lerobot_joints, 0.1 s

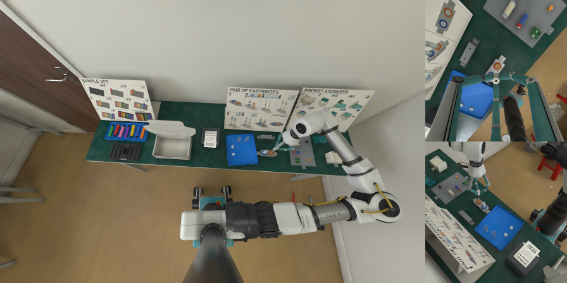R joints -8 98 25 112 -80 95 26, 414 -402 132, 0 1 -100, -100 0 0, 13, tips 0 -13 199, 11 6 199, -11 6 199. Torso joints 244. Base. Camera 152 -12 941, 36 0 -93, -2 -100 -1
{"j1.pos": -8.2, "j2.pos": 97.8, "j3.pos": 25.5, "j4.pos": 112.2, "j5.pos": -79.5, "j6.pos": 95.3, "j7.pos": 25.7, "grip.pos": 7, "thumb_x.pos": 0.0, "thumb_y.pos": -13.5, "thumb_z.pos": 198.9, "index_x.pos": 11.3, "index_y.pos": 6.4, "index_z.pos": 199.0, "middle_x.pos": -10.6, "middle_y.pos": 6.2, "middle_z.pos": 199.3, "t1.pos": 243.9, "forward.pos": 0.0, "left.pos": 0.0, "turn_left.pos": 0.0}

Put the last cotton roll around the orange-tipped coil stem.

{"j1.pos": -7.7, "j2.pos": 96.9, "j3.pos": 25.1, "j4.pos": 112.0, "j5.pos": -80.7, "j6.pos": 96.4, "j7.pos": 25.2, "grip.pos": 0, "thumb_x.pos": 0.0, "thumb_y.pos": -8.0, "thumb_z.pos": 197.4, "index_x.pos": 3.2, "index_y.pos": 2.2, "index_z.pos": 196.8, "middle_x.pos": -1.9, "middle_y.pos": 1.6, "middle_z.pos": 196.3, "t1.pos": 243.9, "forward.pos": 0.1, "left.pos": 0.0, "turn_left.pos": 0.0}
